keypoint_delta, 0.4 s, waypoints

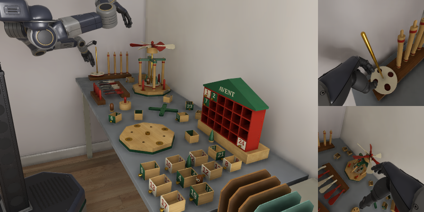R -235 109 1572, 0 100 0, 76 0 65, 96, tips 15 -12 123, 21 106 124, 4 106 125, -13 107 122, -28 104 102. L -522 446 2000, 29 96 5, 17 0 -99, 26, tips 15 -26 125, 24 -67 126, 7 -67 125, -10 -40 66, -21 -39 59. Base. Camera 568, 1 37 93, 100 -4 0

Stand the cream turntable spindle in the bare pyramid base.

R500500500 L520514507498499509501499493t500495499i500502500m499502500r500500499l500499499 B500500500
